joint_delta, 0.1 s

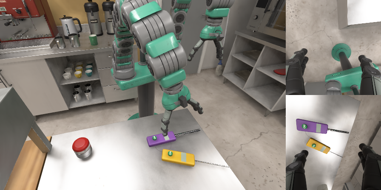R joints 9 15 2 10 15 30 -101, 748 -252 147, 14 28 -95, -3 96 28, 126, tips 0 -75 145, 12 74 147, -12 74 147. L joints -22 6 2 17 -3 31 88, 531 50 231, 0 0 -100, -37 -93 0, 126, tips 0 75 145, 12 -74 147, -12 -74 147. Camera 996 -522 538, -70 34 -62, 45 89 -2

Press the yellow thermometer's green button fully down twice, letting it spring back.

R505490503507495502493500t500499501m500500500
